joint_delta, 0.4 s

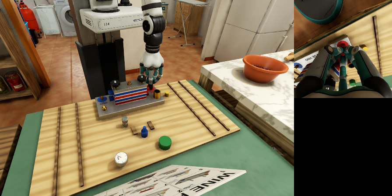R joints -4 33 131 0 16 8, 433 25 87, 0 0 -100, 100 -8 0, 11, tips 0 -13 146, 12 -4 147, 8 10 146, -8 11 147, -13 -5 147. Torso joints 754. Base. Camera 914 -370 481, -61 48 -63, 60 80 3

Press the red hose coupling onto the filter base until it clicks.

R500480506498515506509t500495500i505498500m503505500r497505500l495498500
